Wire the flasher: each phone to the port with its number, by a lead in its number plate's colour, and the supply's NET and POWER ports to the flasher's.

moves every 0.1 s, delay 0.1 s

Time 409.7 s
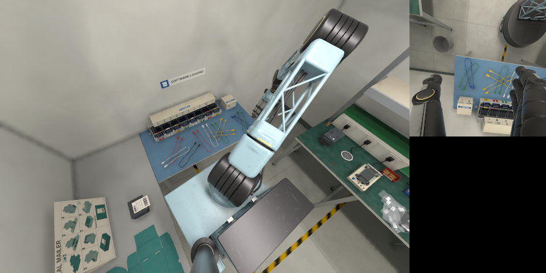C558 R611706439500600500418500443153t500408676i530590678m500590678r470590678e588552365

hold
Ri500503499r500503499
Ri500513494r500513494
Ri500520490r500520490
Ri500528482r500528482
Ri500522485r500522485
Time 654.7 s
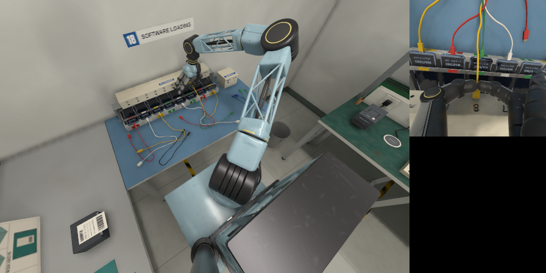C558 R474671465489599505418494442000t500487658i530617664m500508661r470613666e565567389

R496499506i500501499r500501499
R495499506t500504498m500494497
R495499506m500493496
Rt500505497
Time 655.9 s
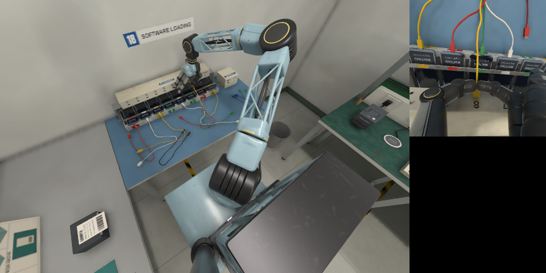C558 R473670466489599505418494443000t500486658i530615666m500508660r470610668e564567390

R501499497m500486491r500497502
Rt500510494i500499501r500497502
Ri500497502m500485490r500497502
Rt500511494i500496503m500484490r500497501
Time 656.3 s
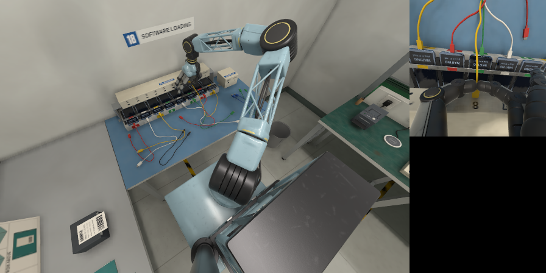C558 R473670466489599505418494443000t500487658i530615665m500507660r470607670e565567390

Rt500509494i500498501m500487491r500500499
Rt500502497i500506496m500497496r500510494
Rt500495499i500510492m500507499r500518488
Rt500493500i500511491m500510500r500517487
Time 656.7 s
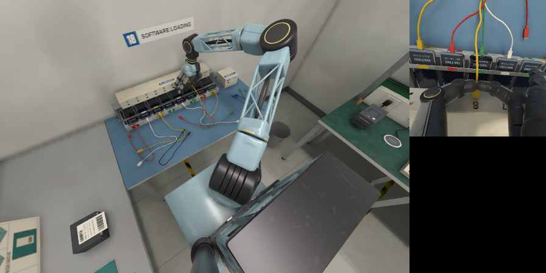C558 R473670466490599505418494442000t500487658i530614666m500508660r470612667e564567390

Rt500493500i500508493m500511501r500509493
Rm500506501r500504496
Rt500498500r500504496
Ri500501499r500502498
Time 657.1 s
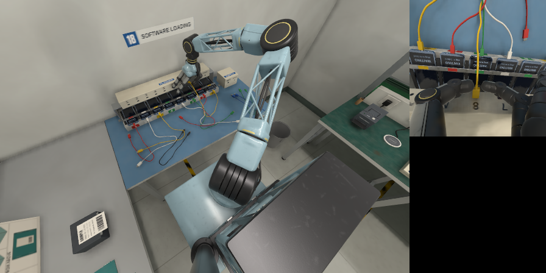C558 R473670466489599505418494443015t500480658i530624658m500518660r470623659e565567389

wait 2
R501498499
R502488497
R503479491
R506484473499499500500
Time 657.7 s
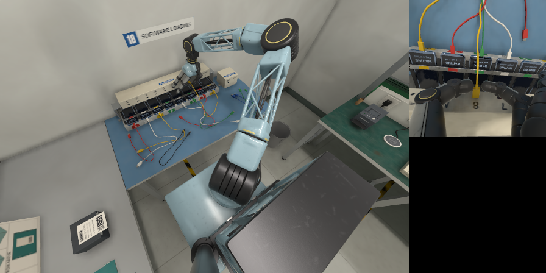C558 R474669465489599505418494443015t500480658i530624657m500518660r470625657e565566388

R509497455498497499500e519483480
R511508446498496499500e522486480
R509514444498495499500e519488482
R502520445497494499500e511492489
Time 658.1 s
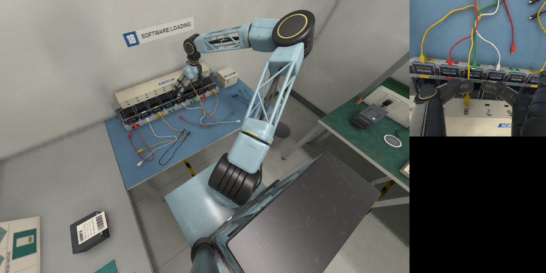C558 R477666449490599504420494440015t500480658i530624657m500518660r470625657e571558381

R494524448496493498500e502498497
R480529458496493498500e489506510
R467532468496494499500e477513521
R459534477496494499500e468518528
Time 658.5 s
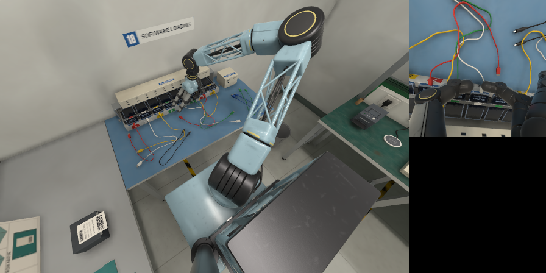C558 R474675429492600500426494433015t500480658i530624657m500518660r470625657e572556379

R458533482497495499500e464520528
R464527488499496499500e468518523
R473519492499498499500e476514517
R485509496
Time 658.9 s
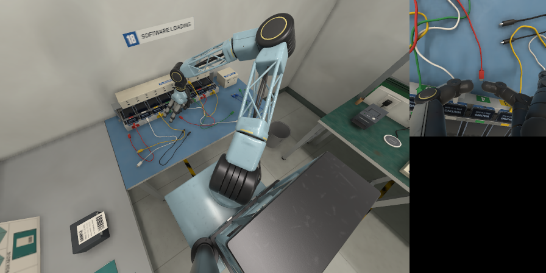C558 R458689420494600495431493428015t500480658i530624657m500518660r470625657e559564390

hold
R500500500
hold
R501501499
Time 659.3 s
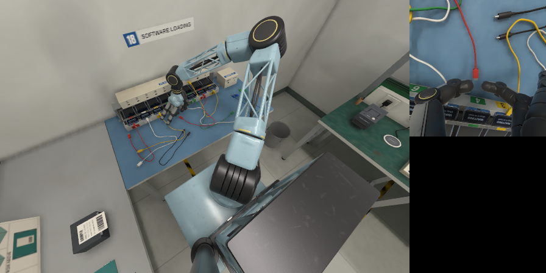C558 R454691419495600495431493428015t500480658i530624657m500518660r470625657e555566393

R505509496500498501500
R509518493
R510523492500498500500
R508522493500498500500e503510504
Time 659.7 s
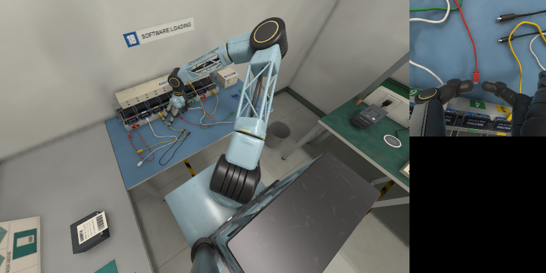C558 R456695418494600494433492427015t500480658i530624657m500518660r470625657e556567393

R505519495e501512505
R503516498500499500500e501509504
R500513499e498507504
R500511499
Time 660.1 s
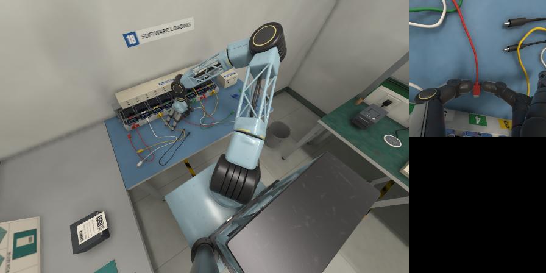C558 R459703416494600494434492425015t500480658i530624657m500518660r470625657e557571394

R500506500
hold
Rt500503501m500497500
Rt500504501m500495500
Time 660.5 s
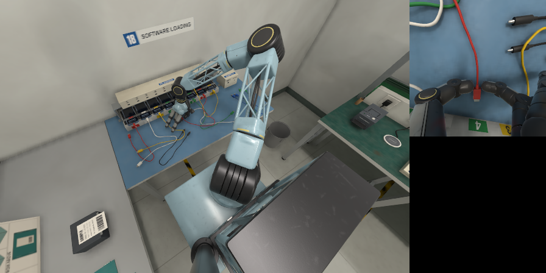C558 R459706416495600495434492425015t500480657i530624657m500518660r470625657e556573395

Rt500504501m500495500
Rt500504501m500495500
Rt500503501m500495500
Rt500503500m500495500
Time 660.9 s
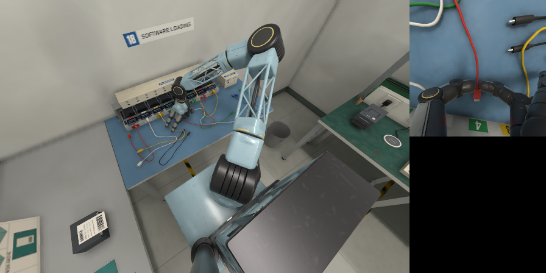C558 R459706416495600495434492425005t500484657i530624657m500512660r470625657e556573395

Rt500504500m500495500
Rm500495500
Rt500499500m500499499
Rt500502499i500498502m500494497r500498502
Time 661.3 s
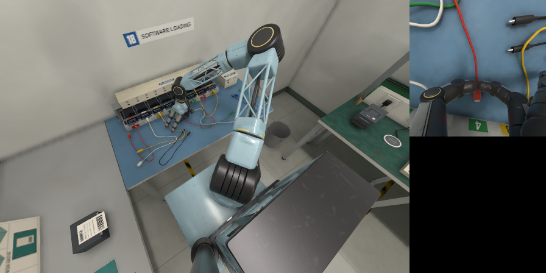C558 R459706416494600495434492425000t500487658i530624657m500508661r470625657e556573395

Ri500495504r500495504
Rt500503499i500494505m500494497r500494505
Ri500495504
Ri500497503r500497503
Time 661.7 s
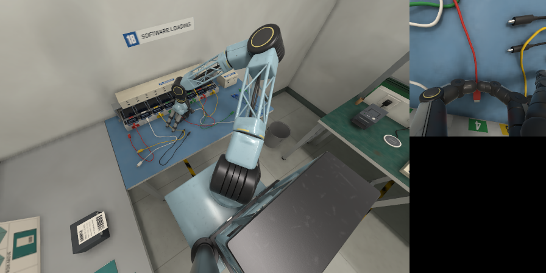C558 R459706416494600495434492425000t500487657i530620661m500507660r470620661e556573395

Ri500497502r500497502
R500498500
R500492500r500499500
R501483499r500499500
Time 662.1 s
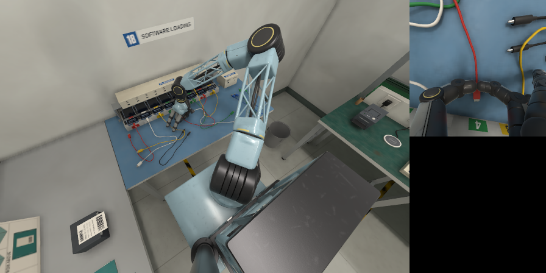C558 R459705416494600494434492425000t500487658i530616664m500507660r470616664e556572395

R501477499
R500475500r500500501e506488492
R499481500
hold
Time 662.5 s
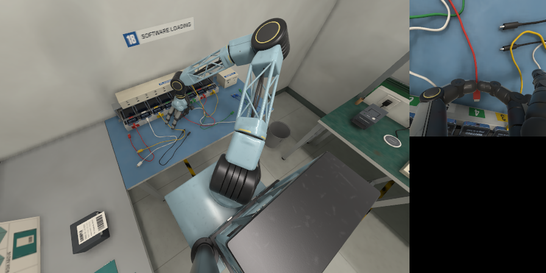C558 R459696416494600495434492425000t500487658i530616663m500507660r470617663e558567392

R500498500r500501499
Rr500503498
hold
R504494503500501500500
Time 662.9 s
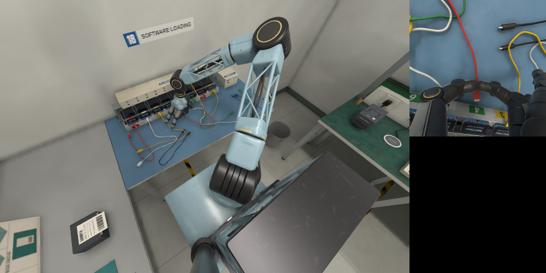C558 R459695416494600494434492425000t500487658i530616663m500507660r470618663e558567392

R510485508500503500500
R516474517500506500500r500499500
R519466526500510500500e518486485
R518463535500513500500r500498502e514488487
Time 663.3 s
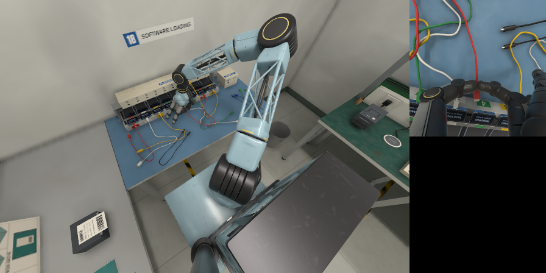C558 R464687421494600495430492429000t500487658i530616663m500507660r470619662e562563389

R512464542500514500500r500498502e506492493
R503469547500513500500e495497500
R497473550500512500500r500500499e488502506
R493481546500508500500r500501499e483507511
